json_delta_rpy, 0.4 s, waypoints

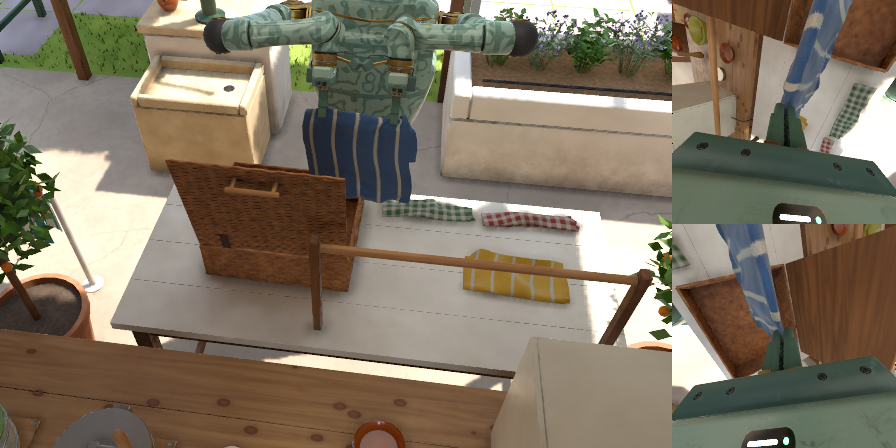R 409 -95 481, 47 0 -88, 88 0 47, 2. L 413 94 482, 47 -1 -89, -89 -1 -47, 3. Base. Camera 1717 128 1474, -68 -10 -73, -14 99 0

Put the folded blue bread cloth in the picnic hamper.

{"right": {"position": {"x": -0.3, "y": -0.6, "z": 0.1}, "rotation": {"roll": 0.0, "pitch": -0.1, "yaw": 0.0}, "grip": 0.03}, "left": {"position": {"x": -0.2, "y": -0.1, "z": 0.2}, "rotation": {"roll": 0.1, "pitch": -0.1, "yaw": 0.0}}, "base": {"forward": -7.0, "left": -91.4, "turn_left": 0.0}}
